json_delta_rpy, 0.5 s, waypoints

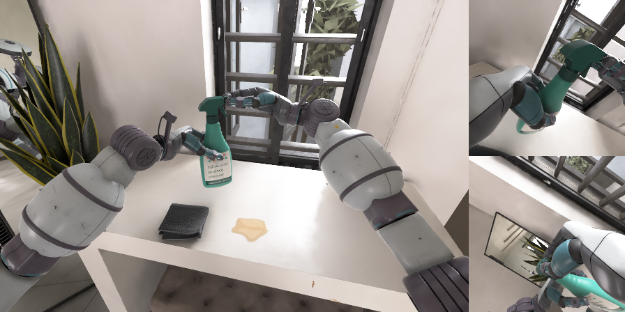R 863 174 1134, -51 86 9, 86 51 0, 3, tips 21 41 153, 24 75 155, 8 54 89. L 836 218 981, 40 -75 -53, -88 -48 1, 45, tips 22 -24 153, 29 -88 154, 5 -90 154. Camera 246 20 1335, 83 19 -52, 23 -97 0

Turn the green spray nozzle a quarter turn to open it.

{"right": {"position": {"x": 0.0, "y": -0.1, "z": 0.0}, "rotation": {"roll": -0.1, "pitch": 0.5, "yaw": 0.0}, "grip": 0.00, "thumb": {"thumb_x": 0.8, "thumb_y": 9.6, "thumb_z": -2.5}, "index": {"index_x": 0.8, "index_y": -8.2, "index_z": -2.6}, "middle": {"middle_x": 0.1, "middle_y": 0.2, "middle_z": -8.0}}, "left": {"position": {"x": -0.5, "y": 0.0, "z": 1.1}, "rotation": {"roll": 0.1, "pitch": -0.1, "yaw": -0.1}, "grip": 0.26, "thumb": {"thumb_x": 1.0, "thumb_y": -25.0, "thumb_z": -5.0}, "index": {"index_x": 0.0, "index_y": 16.4, "index_z": -3.9}, "middle": {"middle_x": 0.6, "middle_y": 8.9, "middle_z": -2.4}}}
